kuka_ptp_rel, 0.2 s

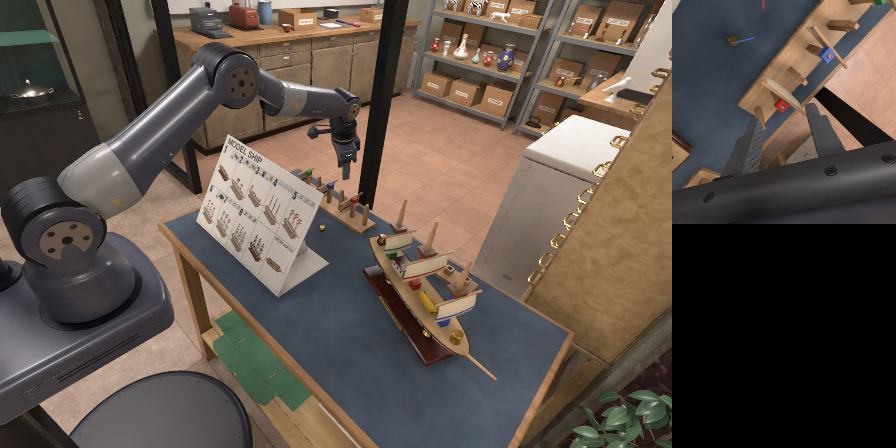R joints 1 67 39 7 61 27, 754 16 972, 24 11 -96, 48 85 22, 45. Torso joints 576. Base. Camera 37 -600 1506, 59 52 -62, 70 -71 8

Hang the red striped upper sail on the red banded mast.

PTP_REL {A1 -0.93, A2 7.66, A3 -9.67, A4 -4.82, A5 1.65, A6 -11.61}
